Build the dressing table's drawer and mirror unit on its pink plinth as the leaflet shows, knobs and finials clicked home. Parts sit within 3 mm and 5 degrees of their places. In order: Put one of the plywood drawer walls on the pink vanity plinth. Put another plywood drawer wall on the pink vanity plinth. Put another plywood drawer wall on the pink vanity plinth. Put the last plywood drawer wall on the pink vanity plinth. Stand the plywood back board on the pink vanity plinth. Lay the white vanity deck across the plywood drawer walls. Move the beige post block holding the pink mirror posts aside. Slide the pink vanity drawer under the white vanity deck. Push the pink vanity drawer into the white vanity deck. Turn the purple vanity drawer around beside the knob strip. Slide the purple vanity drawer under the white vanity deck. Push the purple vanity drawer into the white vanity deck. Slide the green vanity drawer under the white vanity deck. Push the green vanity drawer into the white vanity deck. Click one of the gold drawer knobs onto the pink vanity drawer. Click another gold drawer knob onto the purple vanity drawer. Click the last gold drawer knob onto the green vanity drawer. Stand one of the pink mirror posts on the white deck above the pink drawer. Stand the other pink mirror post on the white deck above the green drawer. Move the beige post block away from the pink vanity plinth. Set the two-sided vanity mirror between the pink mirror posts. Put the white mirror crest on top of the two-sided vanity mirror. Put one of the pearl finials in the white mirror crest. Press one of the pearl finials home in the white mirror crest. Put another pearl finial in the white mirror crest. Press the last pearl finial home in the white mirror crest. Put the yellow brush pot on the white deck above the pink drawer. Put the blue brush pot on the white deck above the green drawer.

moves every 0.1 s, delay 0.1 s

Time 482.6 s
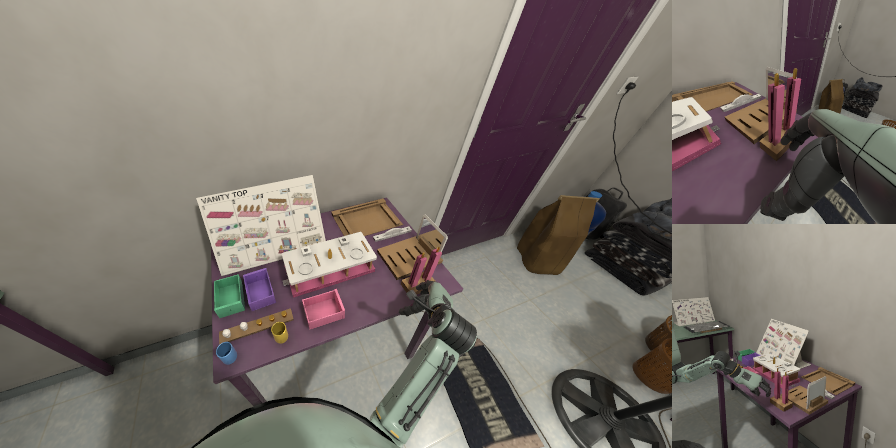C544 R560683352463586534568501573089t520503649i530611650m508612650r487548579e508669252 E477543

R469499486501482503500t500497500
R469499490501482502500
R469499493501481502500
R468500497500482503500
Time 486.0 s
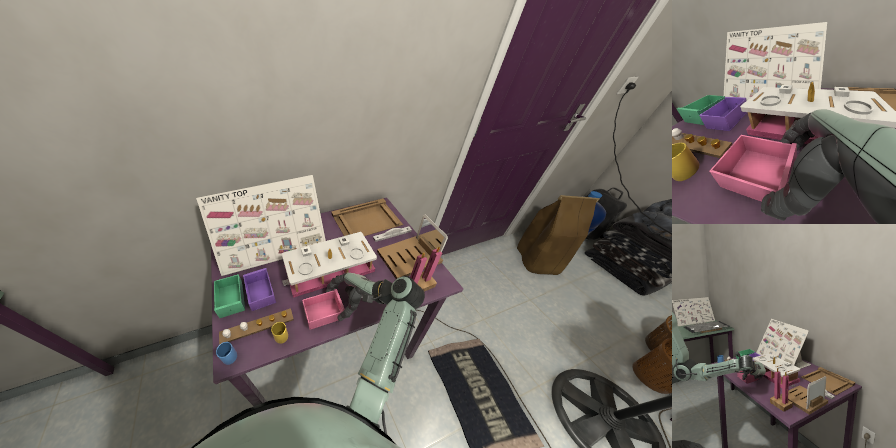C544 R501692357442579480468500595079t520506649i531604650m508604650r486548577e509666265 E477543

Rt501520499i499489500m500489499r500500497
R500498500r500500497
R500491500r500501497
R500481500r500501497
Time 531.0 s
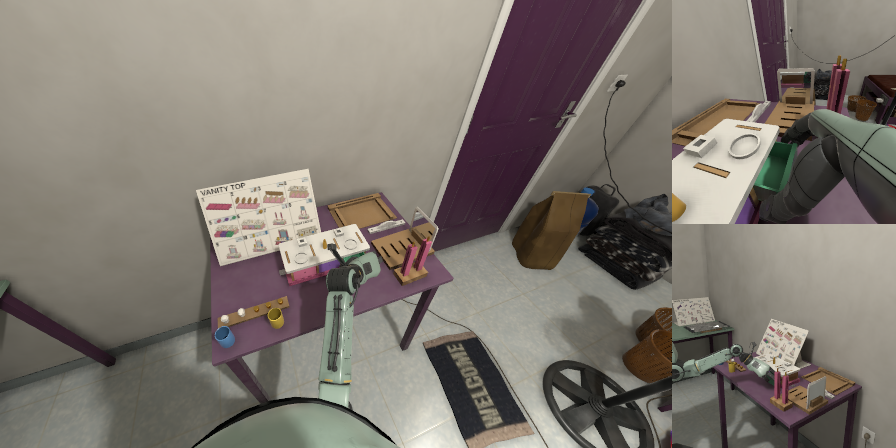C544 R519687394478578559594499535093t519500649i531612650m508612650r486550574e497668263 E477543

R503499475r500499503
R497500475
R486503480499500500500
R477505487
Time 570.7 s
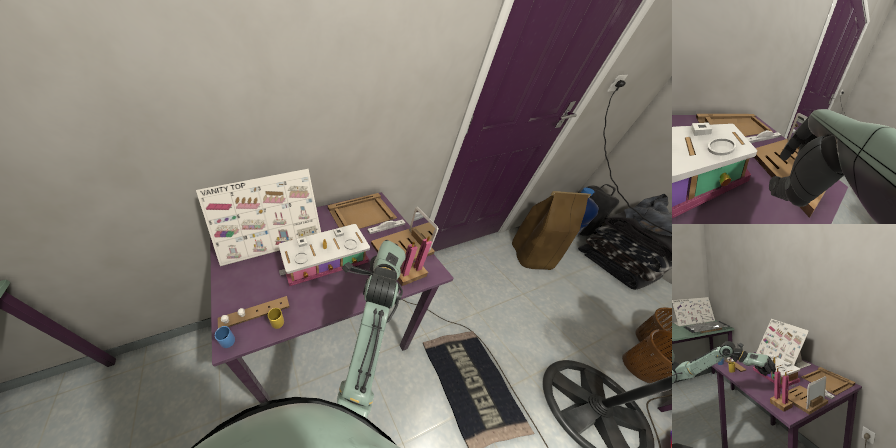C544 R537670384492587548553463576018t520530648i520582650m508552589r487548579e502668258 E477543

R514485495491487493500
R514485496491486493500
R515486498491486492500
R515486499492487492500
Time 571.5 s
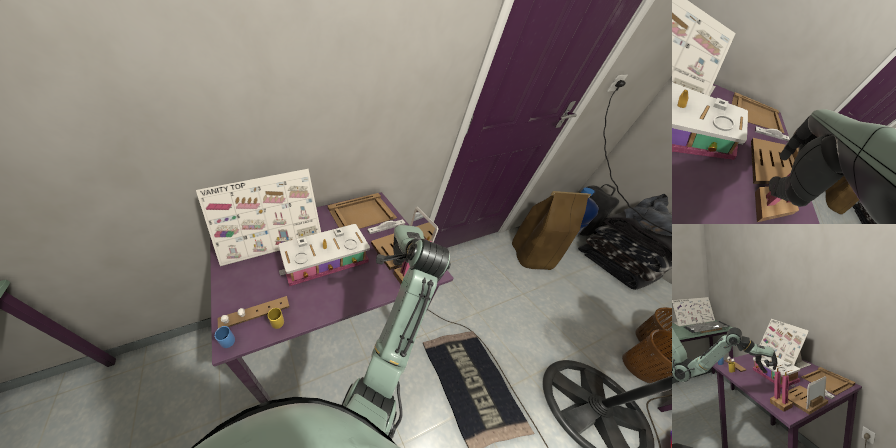C544 R550658381499597522509478597018t520530648i520582650m508552589r487548579e518660279 E477543

R515486506496487491500
R514486507497486490500
R514486508497486490500
R514487509498487490500
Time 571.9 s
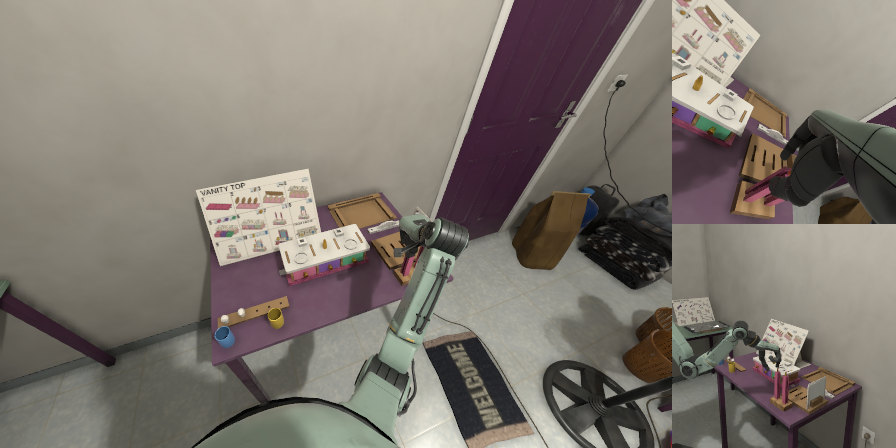C544 R557651383510598516485485598018t520530648i520582650m508552589r487548579e525653288 E477543

R512489509498489492500
R509492508499492494500
R505495505500495496500
R502497502
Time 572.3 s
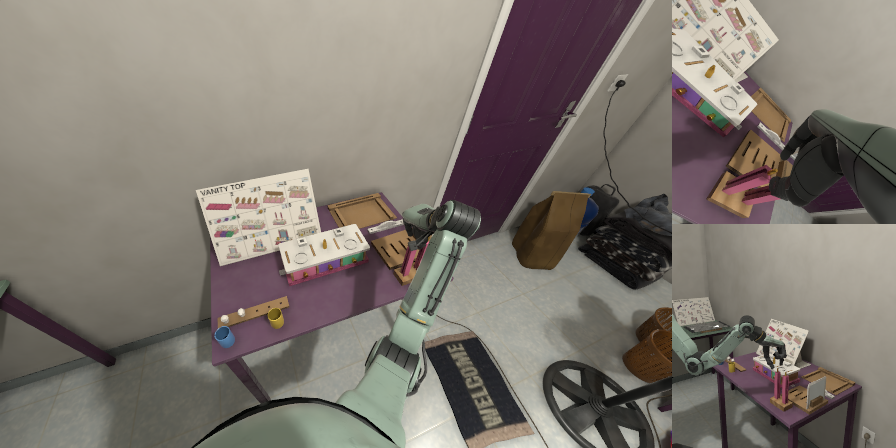C544 R562647387520597516467491594018t520530648i520582650m508552589r487548579e530647294 E477543

hold
hold
hold
R500507500
R499514501
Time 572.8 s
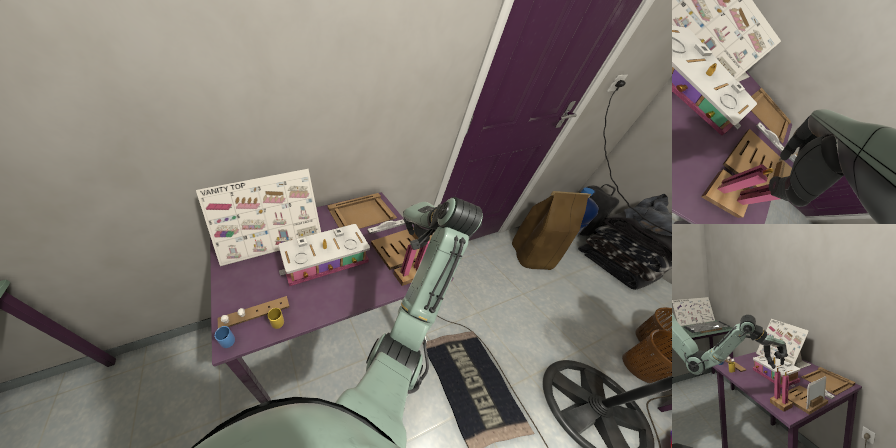C544 R563646387521596517465491593018t520530648i520582650m508552589r487548579e531646295 E477543

R499519501
R500521500500500499500
R500520500
R499516500t500501500i500498500
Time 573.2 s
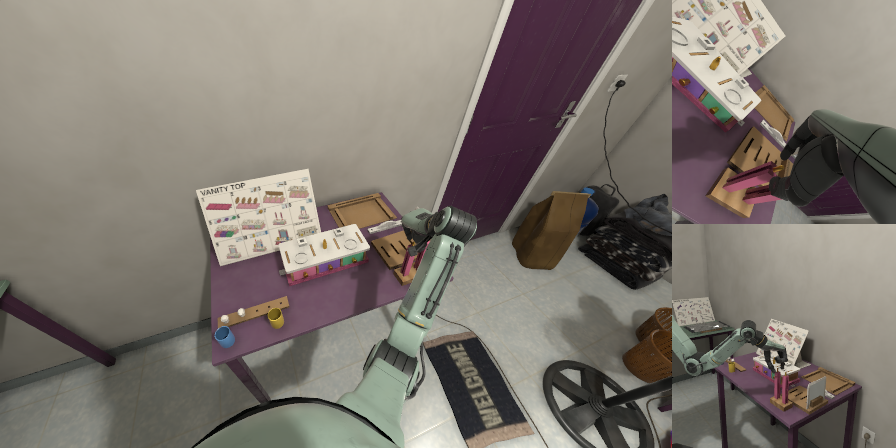C544 R563653388521596516465492593018t520530648i520582650m508552589r487548579e529649292 E477543

R499509500t500504500i501495500
R500504500i501495500
Rt500504500i501495500
Rt500503500i500495500
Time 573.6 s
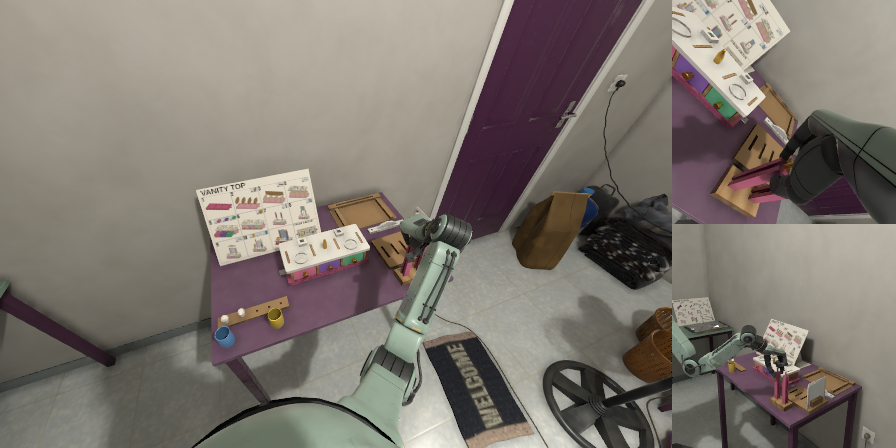C544 R563658388521596517465492593013t520533648i521578650m508552589r487548579e527651290 E477543

Rt500503500i500495500
Rt499503500i500495500
Rt500502499i501497499
Rt501506499i501494498m500500498r500500498
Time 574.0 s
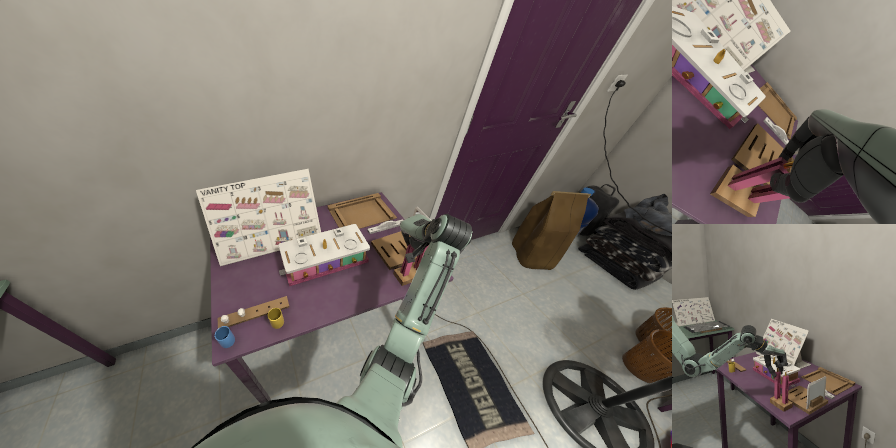C544 R563658388521596517465492593009t520535649i521574651m508552589r487548579e527651290 E477543

Rt501510497i501491496m500499496r500500496
Ri501491497
R500498500t501511497i501491497m500500496r500500496
R500492500m500500496r500500497
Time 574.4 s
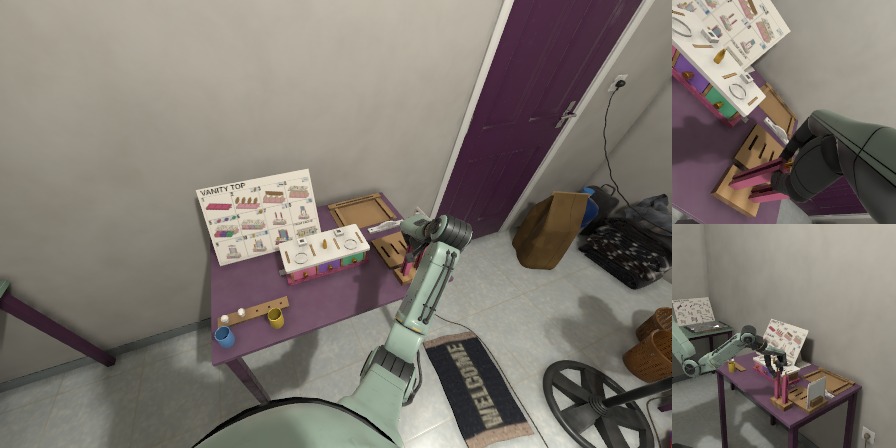C544 R563658388521596517465492593007t520536648i521573650m508552586r487548576e527651290 E477543

R500484500t501510498m500500496r500500497
R500480500m500500496r500501497
R498478499
R489474498m500500496r500501497
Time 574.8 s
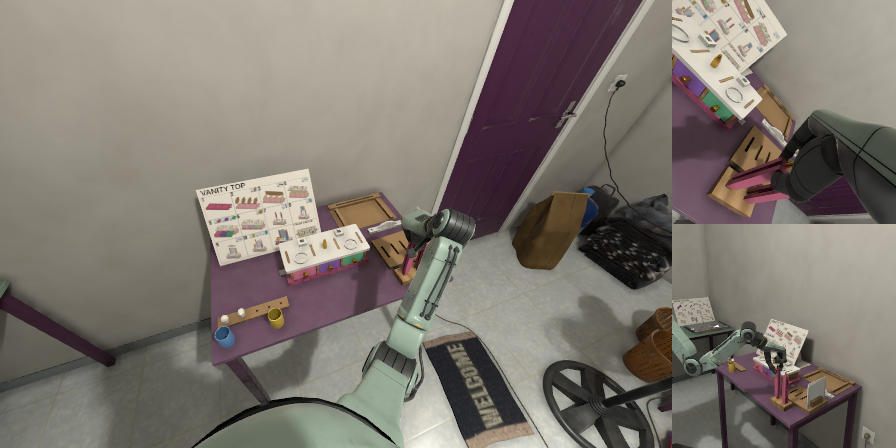C544 R563653388522596517465492593007t520537648i521573650m508552581r487549572e529649293 E477543

R478473496
R464479493m500501497r500501498
R453488491
R449493490499501500500m500502499r500502499
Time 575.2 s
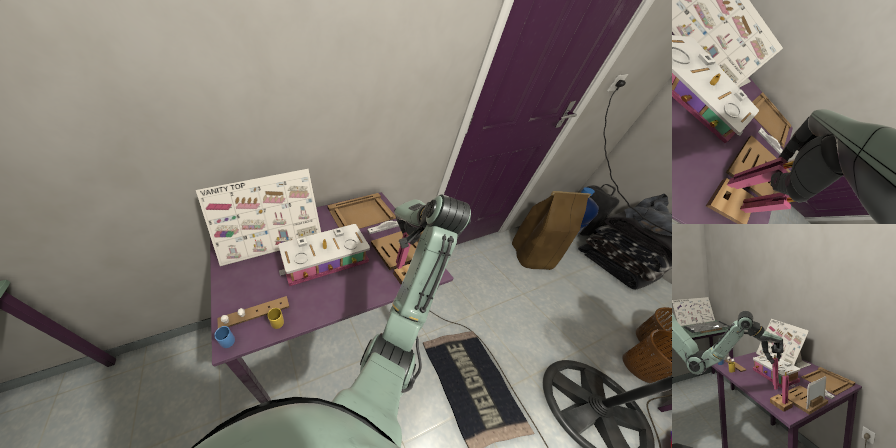C544 R553642386521596517465491593007t520537648i521573650m509553577r487550569e526648295 E477543

R447494490
R447493493500501501500
R447493496
R448493501
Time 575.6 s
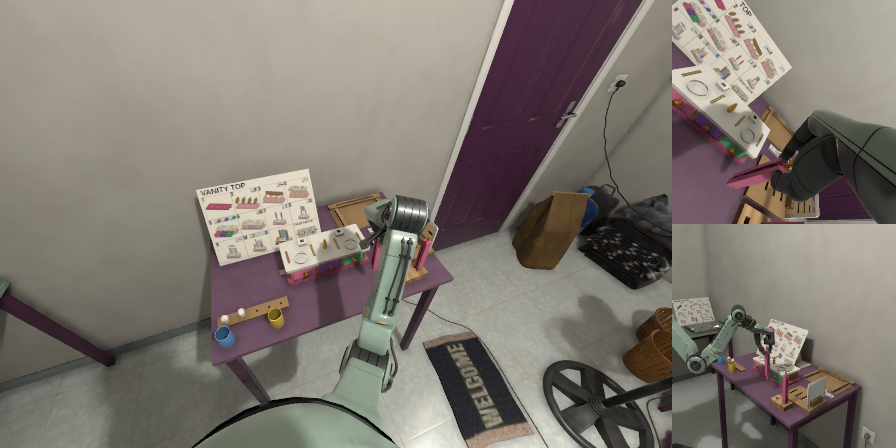C544 R530639382522596517467491594008t520537648i521573650m509554576r487552568e515652295 E477543

R448493505499501500500
R449492512
R450492517
R453492522
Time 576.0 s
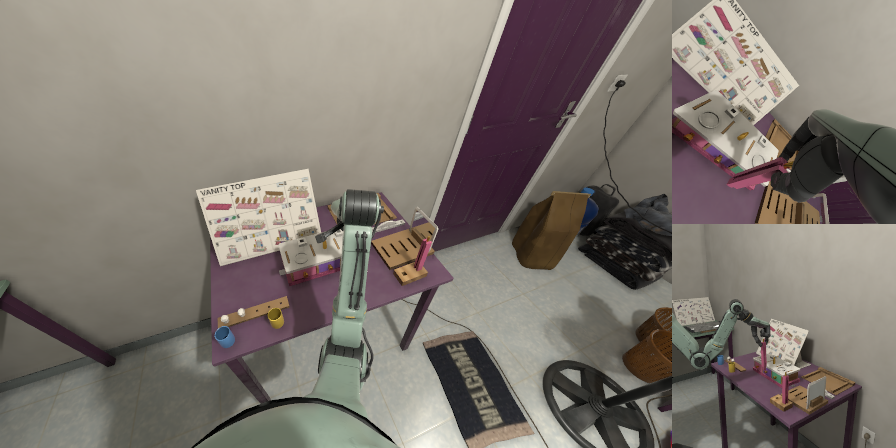C544 R507636384522596516468492594008t520537648i521573650m509554576r487552568e503651299 E477543

R455493527500500501500
R457492530500501501500
R458492532
R459493532
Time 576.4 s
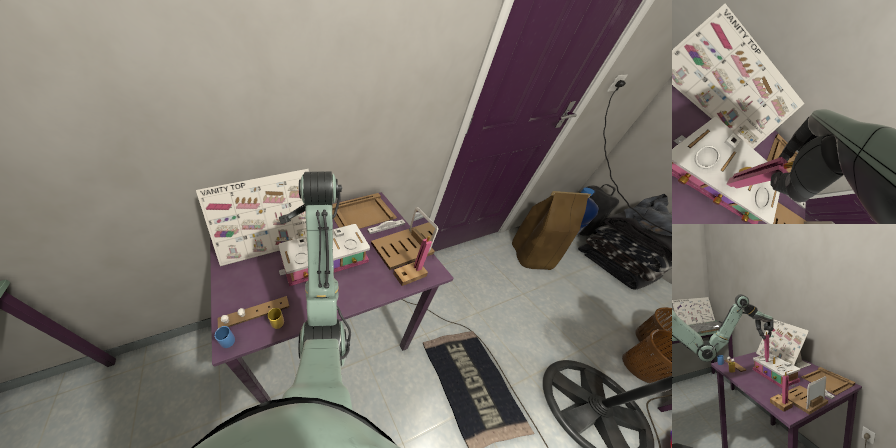C544 R487632395522597514469493595008t520537648i521573650m509554576r487552568e492645307 E477543

R462493530501500500500
R470494524
R479496517
R490498509
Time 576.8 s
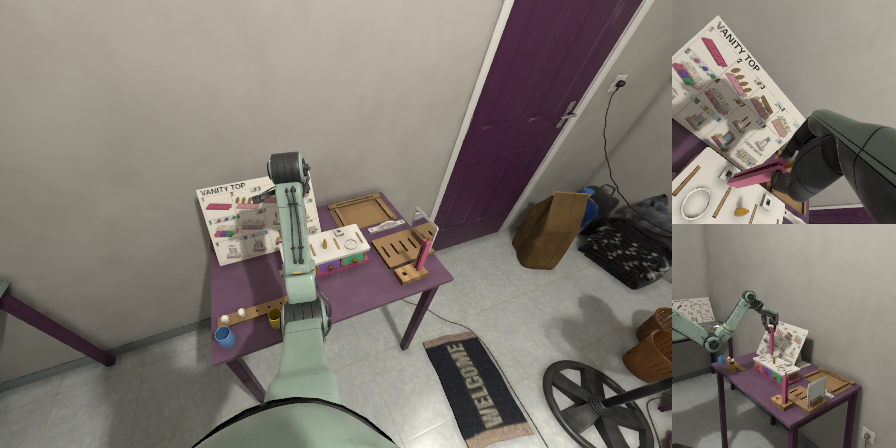C544 R471630408522597514469493595008t520537648i521573650m509554576r487552568e482637314 E477543

hold
hold
hold
R500500500
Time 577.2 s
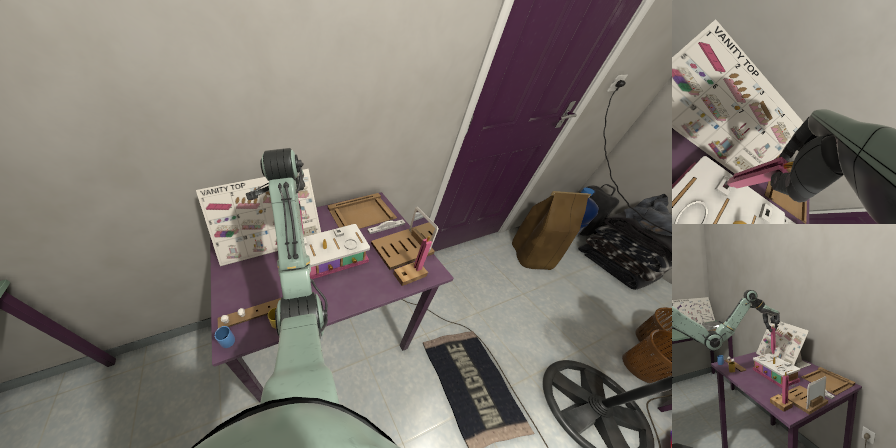C544 R468629411522596515469492595008t520537648i521573650m509554576r487552568e481636315 E477543

R500500500500501500500
R500502502499502500500
R500504503498503499500
R500506502
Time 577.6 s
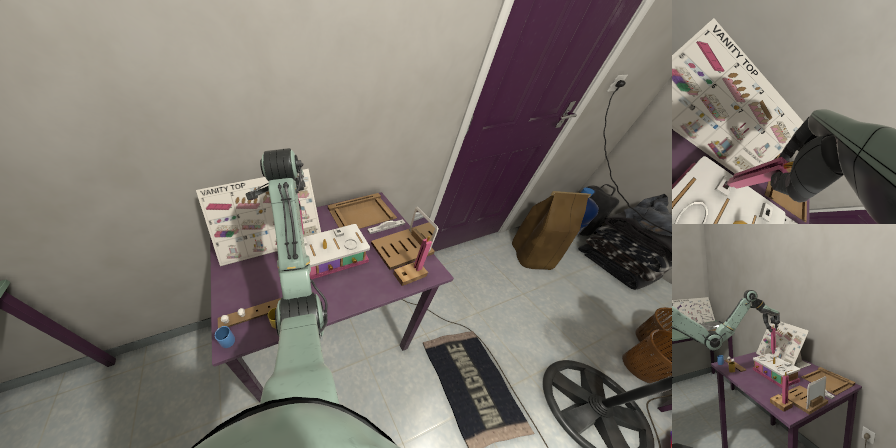C544 R468629411522597514471493595008t520537648i521573650m509554576r487552568e481635315 E477543

R500508501
R501508500
R501507500
R500506500
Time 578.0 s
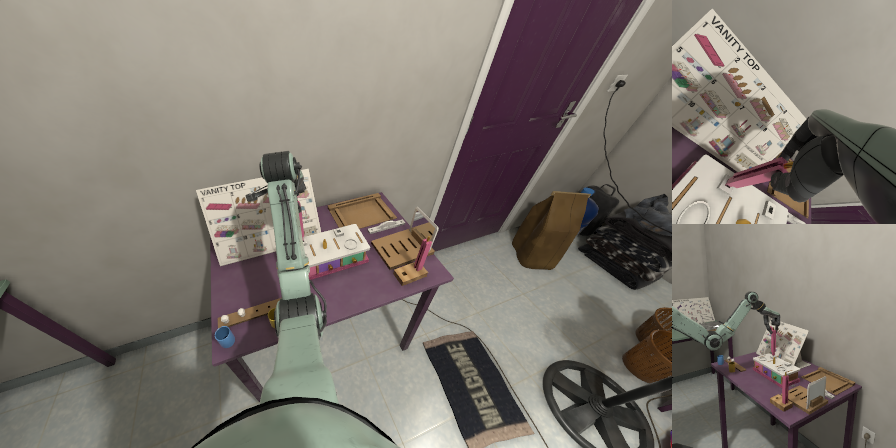C544 R468633411523597512472494596008t520537648i521573650m509554576r487552568e480636315 E477543

R500506500
hold
hold
hold
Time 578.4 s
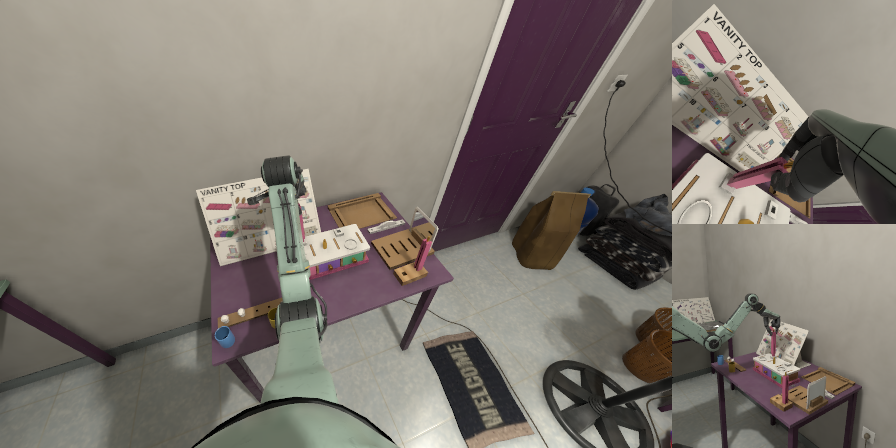C544 R468635411523597512472494596008t520537648i521573650m509554576r487552568e481637314 E477543

R500505500
R500510500
R500512499
R500511499
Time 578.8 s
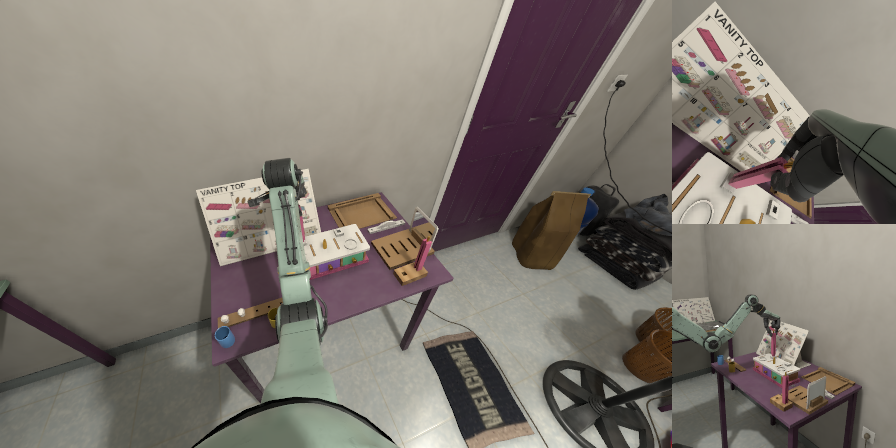C544 R468637412523597512472494596008t520537648i521573650m509554576r487552568e481638313 E477543

R499507500
hold
R500502500t502511497i501491498
hold
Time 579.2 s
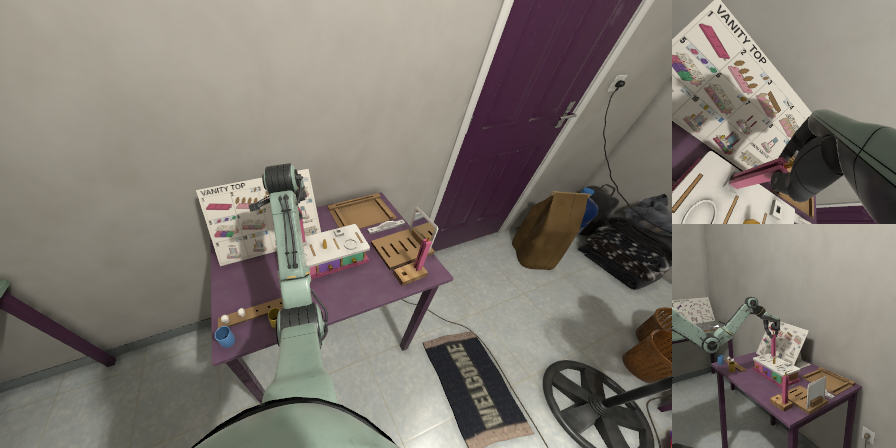C544 R468640412523596513472494596008t519537648i521573650m509554576r487552568e481640312 E477543

Rt502508498i501493498
Rt500502500i500497499
Rt500499500i500500499
Rt500499500
Rt500499500i500501500
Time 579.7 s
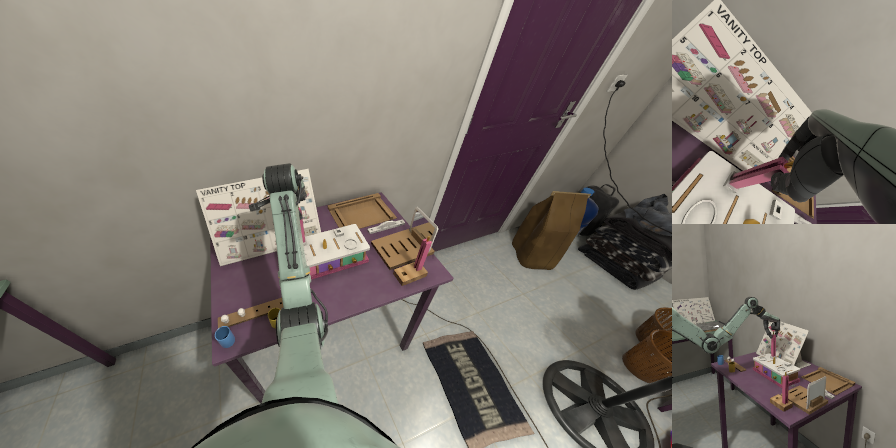C544 R468640411523597513472494596009t519536649i521574650m509554576r487552568e481640311 E477543

Rt500499500
Rt500497500i499503500
R500500500t500494500i499506500m500498503r500499503
Rt500496500i499506500m500499504r500499506
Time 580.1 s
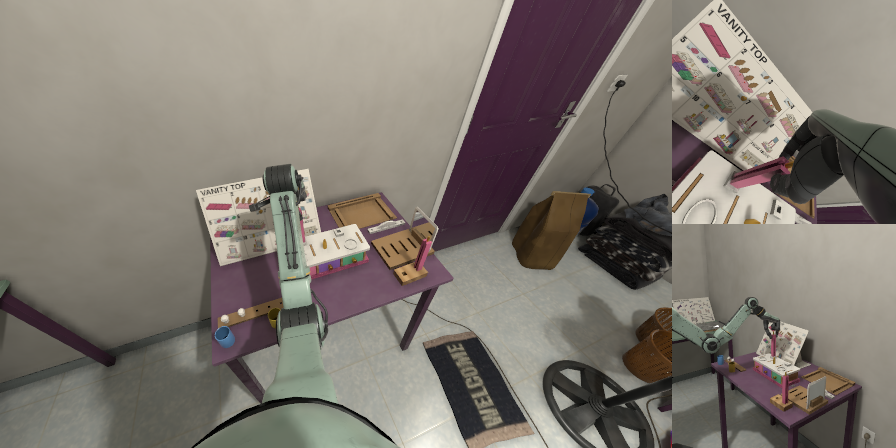C544 R468640411523597513472494596013t519533649i521576650m509554576r487552568e481640311 E477543

Rm499499509r500499506
R500498500i500502500m499500506r500499506
R500489500r500498505
R501479500m500500503r500498504
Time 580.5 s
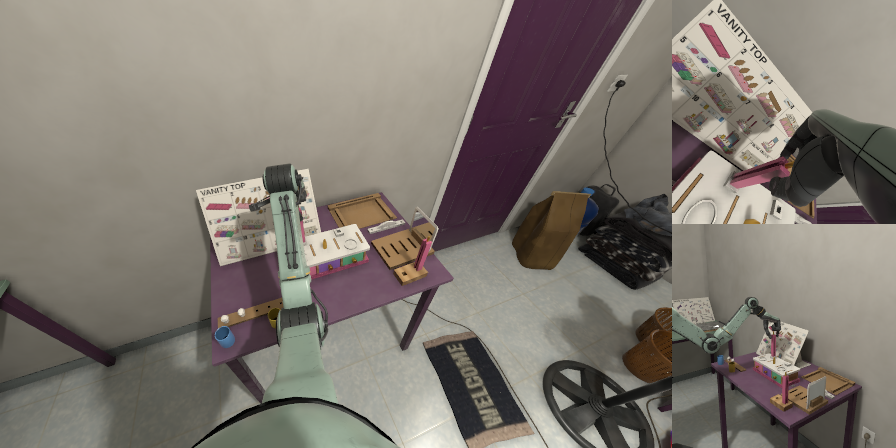C544 R468640411523597512472494596018t519530649i520582650m508553584r487550576e481640311 E477543

R503476499i500499500r500499503
R509480498499500501500m500500503
R525491496498500503500m500500503
R541502494498499505500
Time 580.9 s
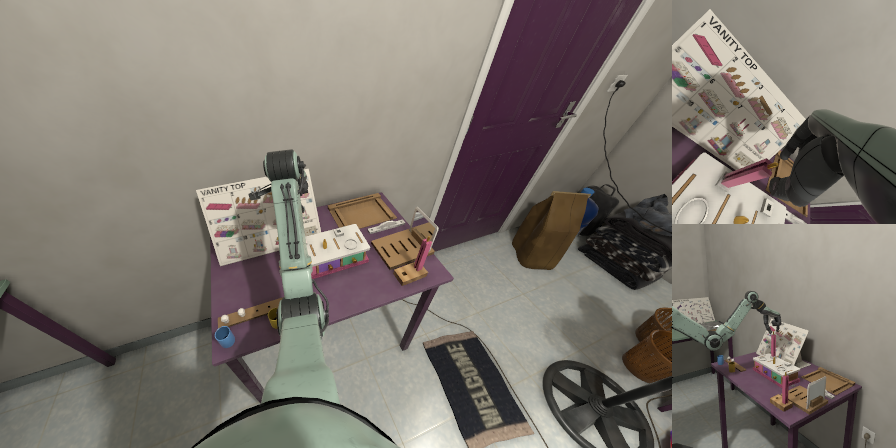C544 R471631411522597512472494596018t519530649i520582650m508552587r487548580e482636315 E477543

R550507493498499507500m500500502
R553507492498499507500
R554507492497499507500
R553508492497499507500
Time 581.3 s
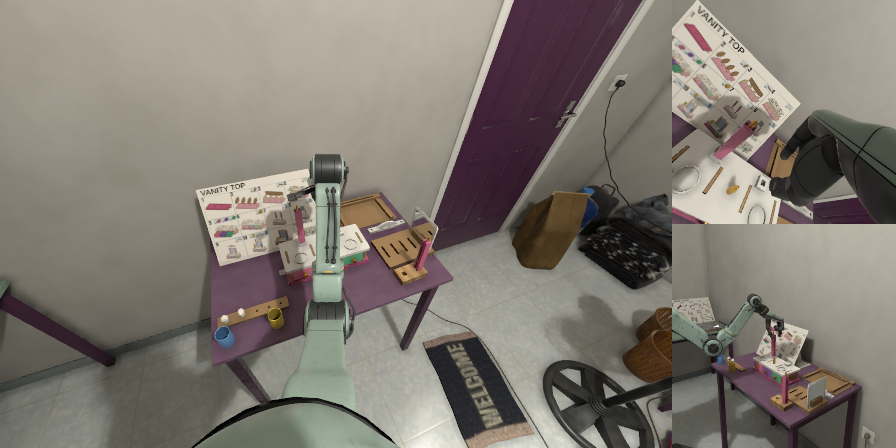C544 R493634407512599509471494596018t519530649i520582650m508552589r487548580e495638314 E477543

R553508492498500507500
R553508491498500507500
R553507491497499507500
R553507492497499507500
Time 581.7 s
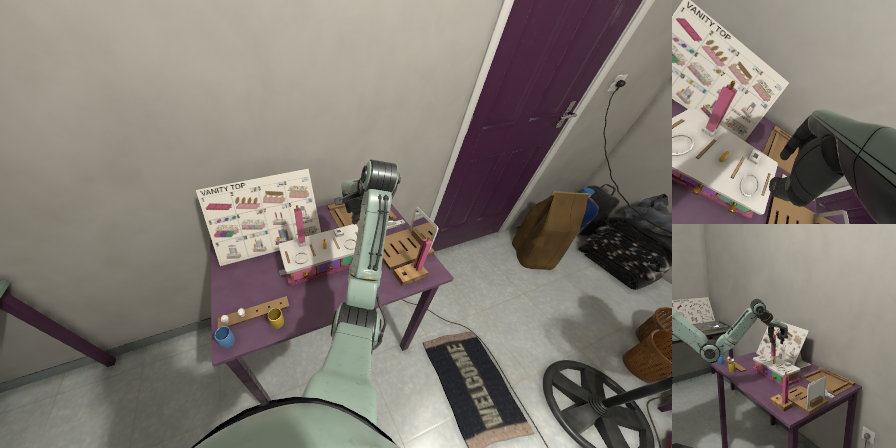C544 R516637404501600506471495596018t519530649i520582650m508552590r487548580e511639311 E477543

R553507492498499507500
R553508492498499506500
R553507492498499506500
R553507492498500507500
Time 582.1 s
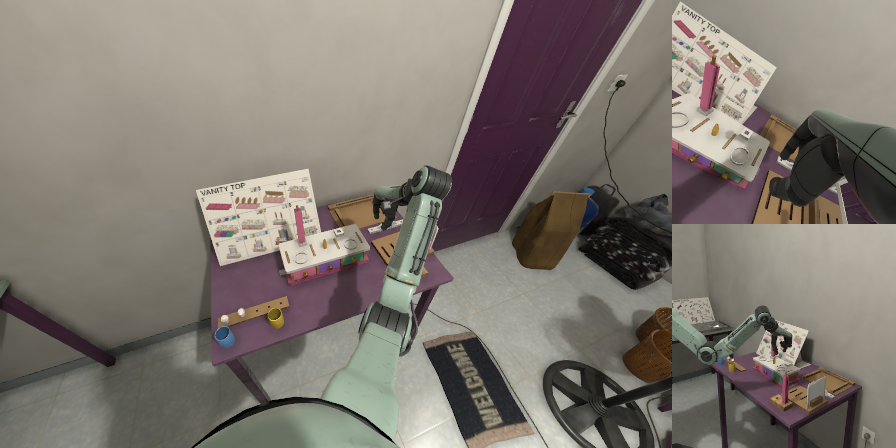C544 R539640400491600502469495595018t519530649i520582650m508552590r487548580e527636309 E477543

R553508492498500507500
R553508492498499506500
R552507492498499506500
R548507492498500506500
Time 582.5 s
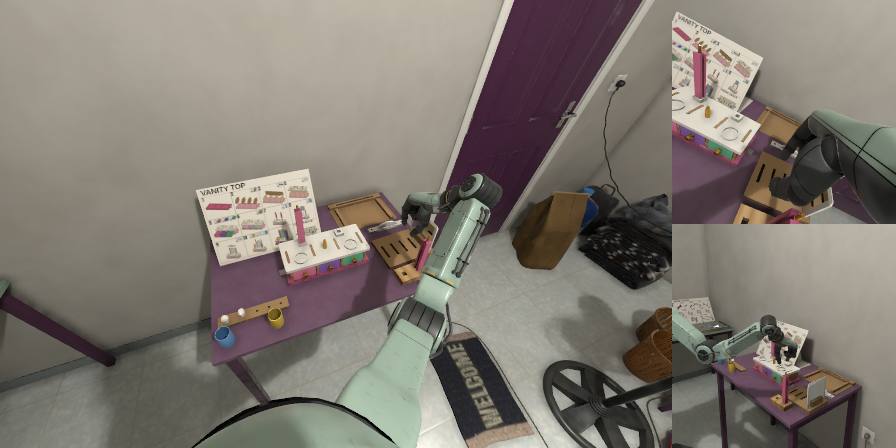C544 R562644396480598498469495595018t519530649i520582650m508552590r487548580e542629307 E477543

R539505493499500504500
R528503495499500503500
R514502498
hold
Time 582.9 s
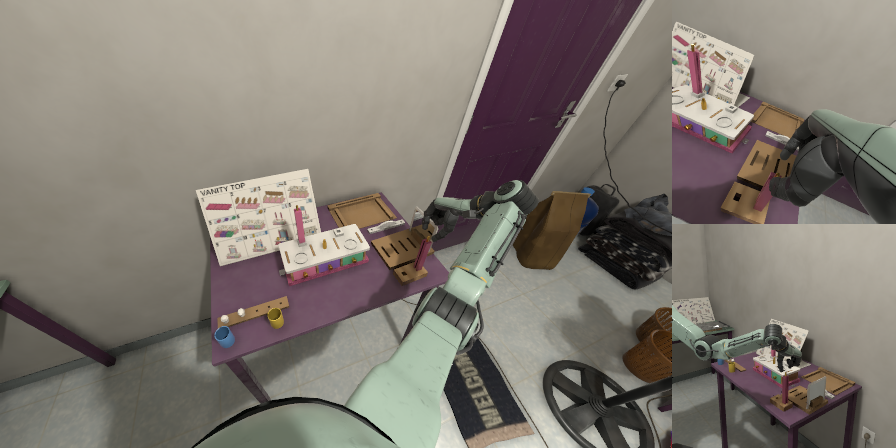C544 R577646394473596496469495595018t519530649i520582650m508552590r487548580e553620307 E477543

hold
hold
R499507501
R499514501500499499500
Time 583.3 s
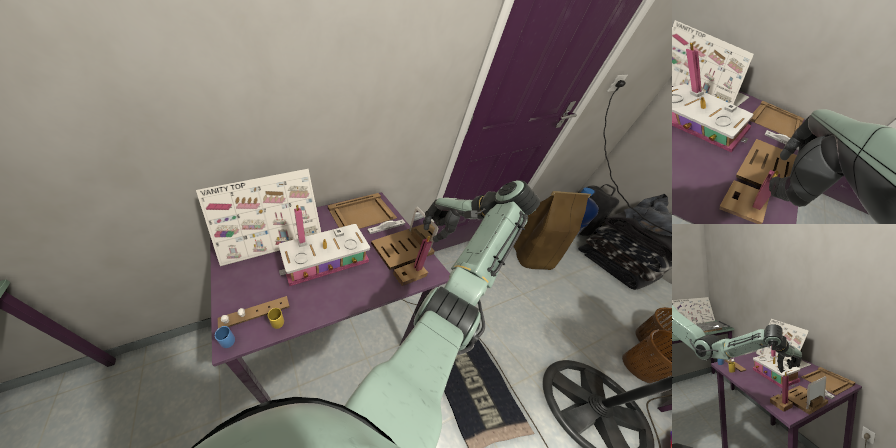C544 R578646394473596496469495595018t519530649i520582650m508552590r487548580e554619307 E477543

R499520501
R500522501
R500524500
R500523499
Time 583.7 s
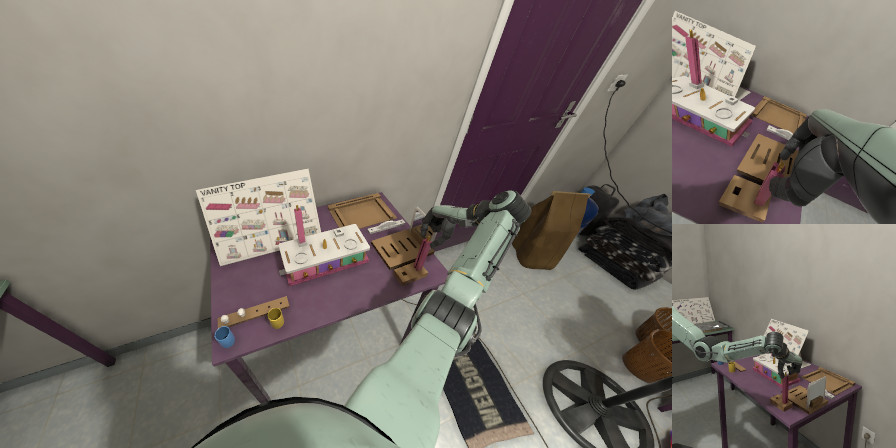C544 R578655394474596496468495595018t519530649i520582650m508552590r487548580e553621306 E477543

R500523500
R500523500
R500521500
R500518500t501502500i500499500
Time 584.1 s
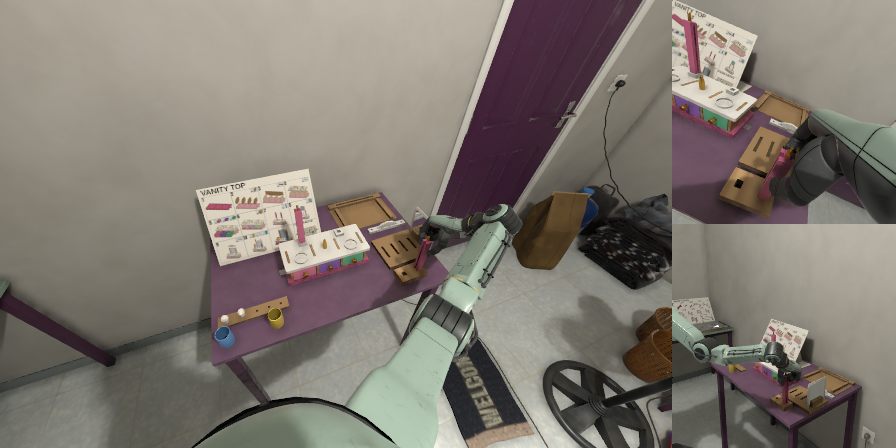C544 R578666394474596496468495595018t519530649i520582650m508552590r487548580e552623305 E477543

R500510500t501505500i500496500
R500504500
Rt500504500i500496500
Rt500504500i501496500
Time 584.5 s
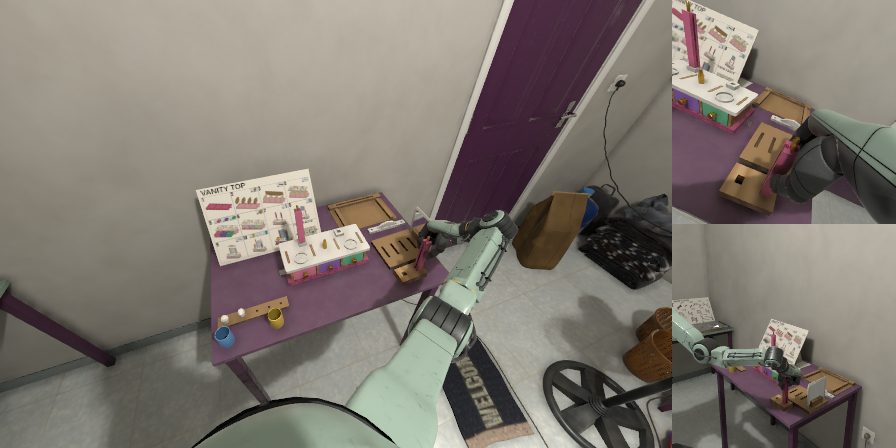C544 R578670394474596496468495595012t520534649i521579650m508552590r487548580e551624305 E477543

Ri501496500
Rt499504500i500496500
Rt500501500i500499500
Rt500504499i500496499m500500498r500500499
Rt501508497i501492497m500499496r500500496
Rt501509497i501491497
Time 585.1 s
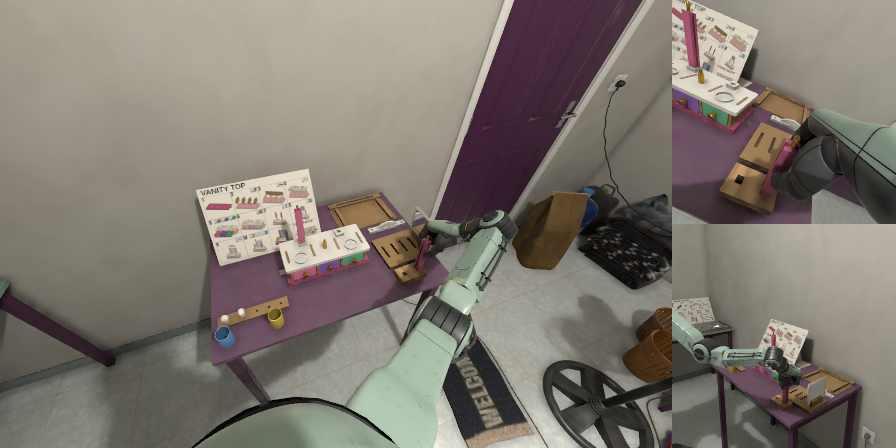C544 R578670394474596496468495595008t520537649i521575650m508552589r487548580e551624305 E477543

R500498500t501510497i501491497m500500496r500500496
R500491499i501491498m500500496r500500497
R500483499m500500496r500500497
R500479500m500500496r500501497
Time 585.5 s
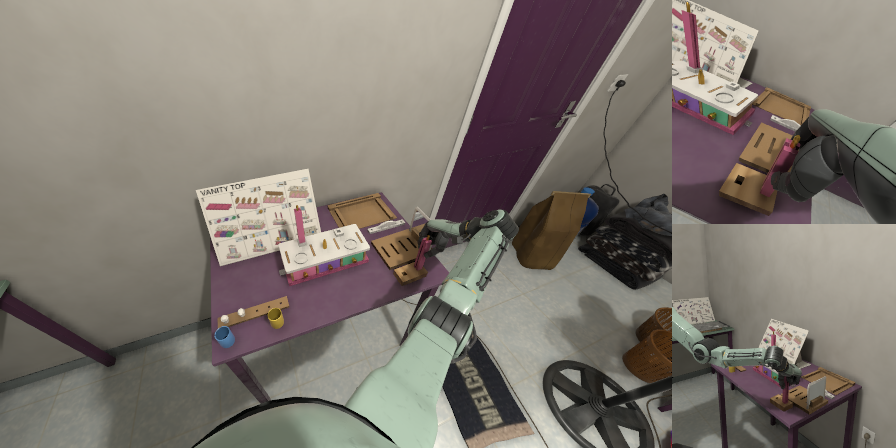C544 R578668394474596496468495595006t520538648i521574650m508552584r487549574e551624304 E477543

R499476500
R494469502m500500496r500501497
R487463505
R474466511500501500500m500501497r500501497
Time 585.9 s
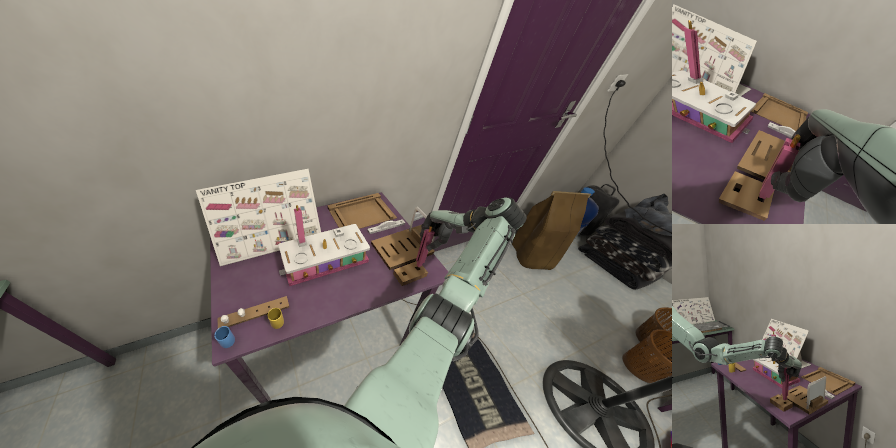C544 R577657394474597496468495595006t520538648i521574650m508552579r487550571e551623305 E477543

R460475516
R452486519
R450493521499501501500m500501499r500501499
R449495521
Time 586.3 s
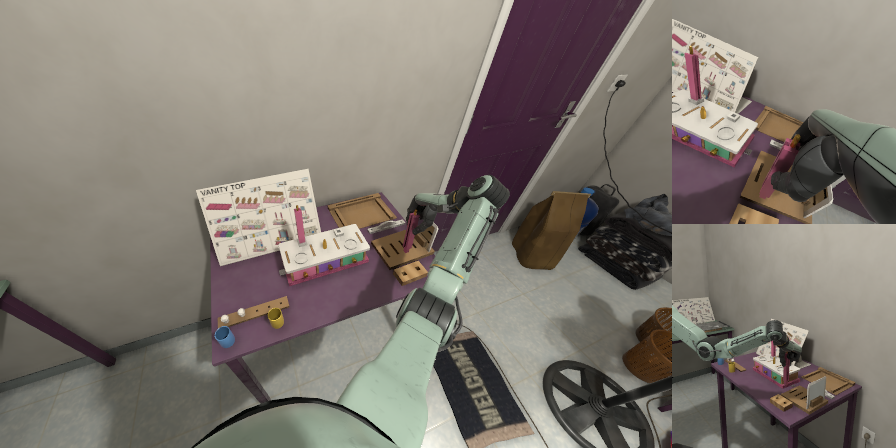C544 R561646401475597497469495595007t520538648i521574650m508553577r487551568e544624310 E477543

R449495520
R450495520500501500500
R450495521
R449495521500501501500
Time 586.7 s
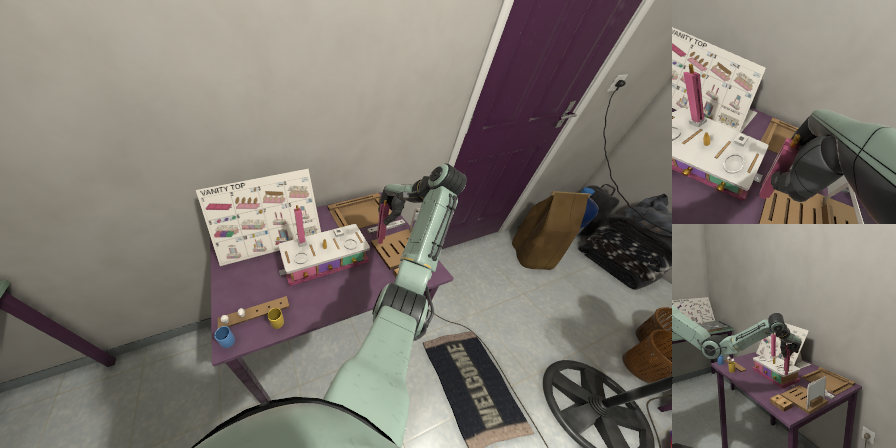C544 R539644410474597496471496595007t520538648i521574650m508554576r487551567e533627315 E477543

R450495520
R451495520501501500500
R453495519
R461496515500501500500
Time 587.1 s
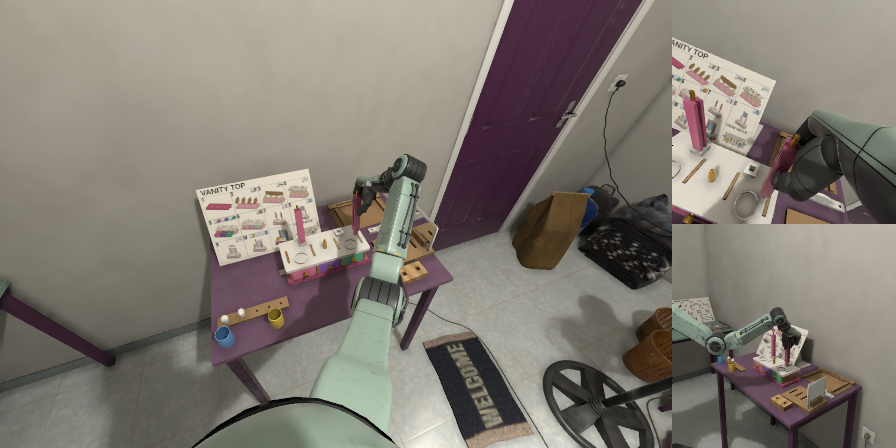C544 R516642419474596496472496596007t520538648i521574650m508554576r487551567e521626320 E477543

R473497511
R487498505
R497499501
hold
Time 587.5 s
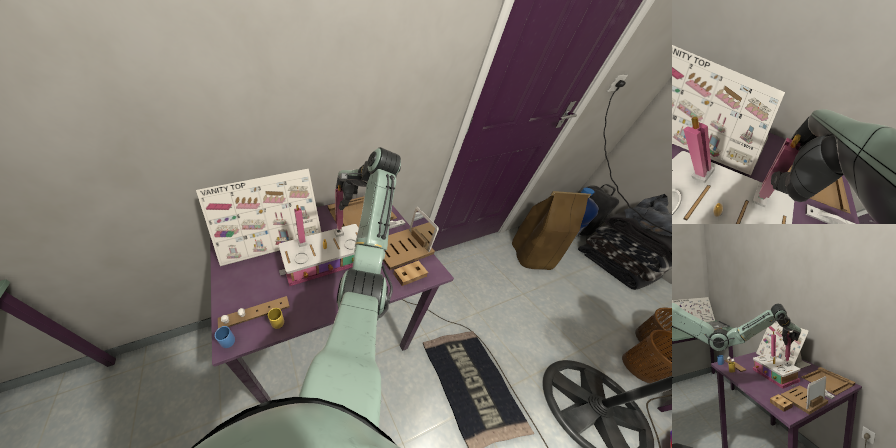C544 R504641424474596496473497596007t520538648i521574650m508554576r487551567e515624323 E477543

hold
R500503500503500502500
R500505499504500503500
R501508499
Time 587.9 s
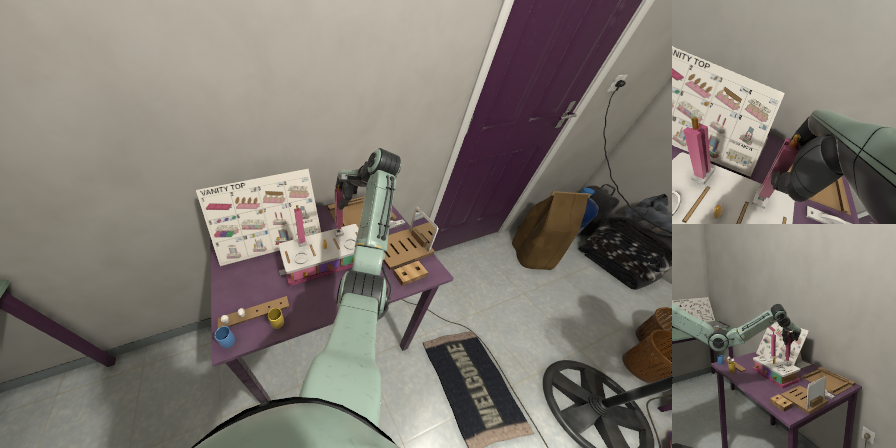C544 R504641424473596498473494596007t520538648i521574650m508554576r487552567e515626322 E477543

R500508500501499500500
R500508500
R500507500
R500506500
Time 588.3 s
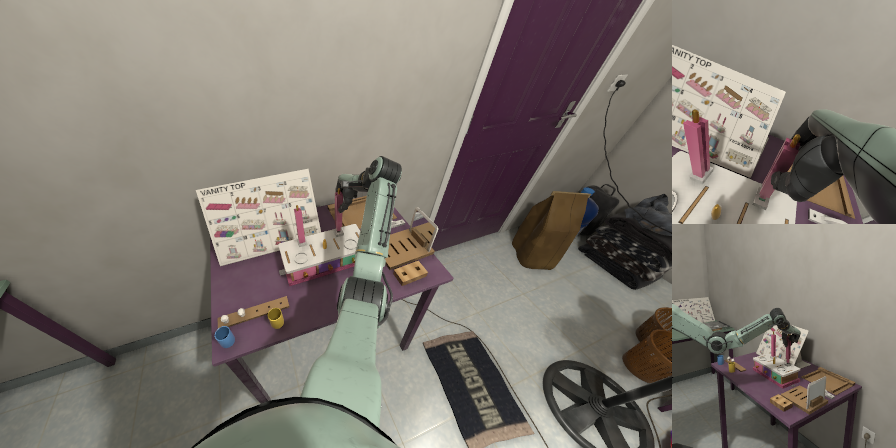C544 R504644424472596500472492596007t520538648i521574650m508554576r487552567e515628320 E477543

R500506499
hold
hold
hold
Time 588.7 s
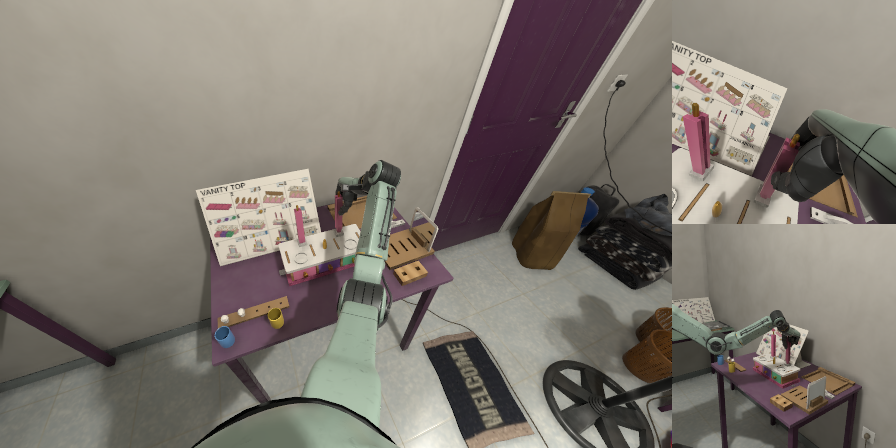C544 R504647424471596500472492596007t520538648i521574650m508554576r487552567e515629320 E477543

R500505500
R500510500
R500512500
R500511500
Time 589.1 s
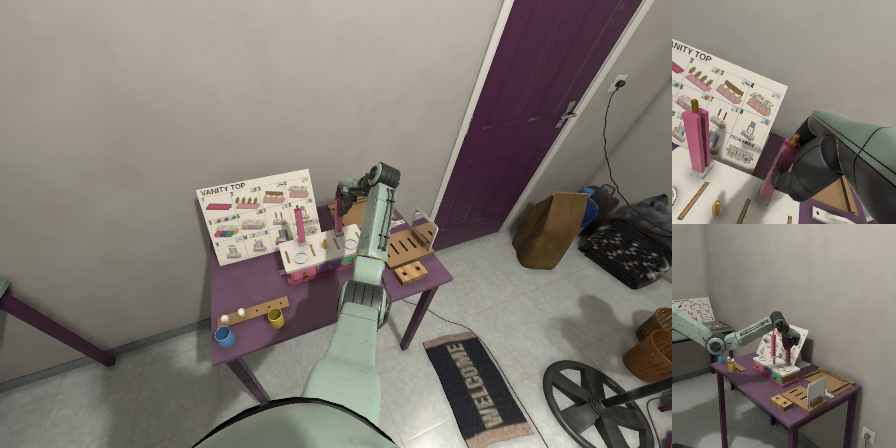C544 R504649424472596500472492596007t520538648i521574650m508554576r487552567e514630319 E477543

hold
R500502500
hold
R500502500
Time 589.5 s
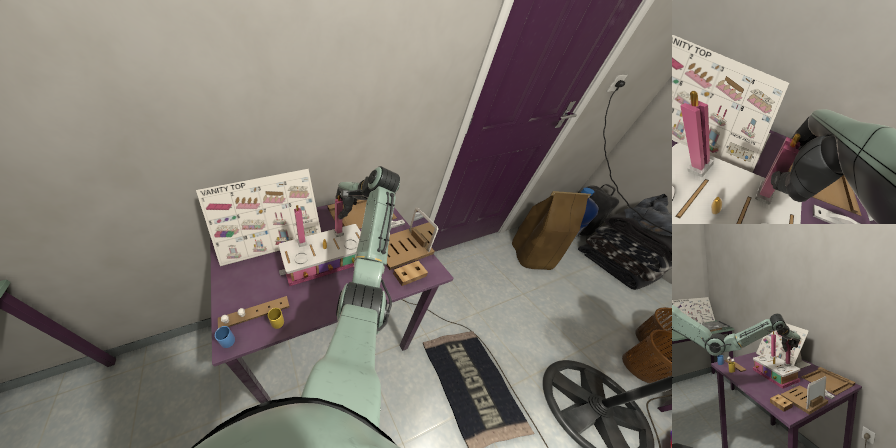C544 R504652425471596500472492596007t520538648i521574650m508554576r487552567e514631319 E477543

Rt500507499i501493498
Rt500502499i500498499
Rt500499500i500501500
hold
Rt500499500i500501500
Rt500499500
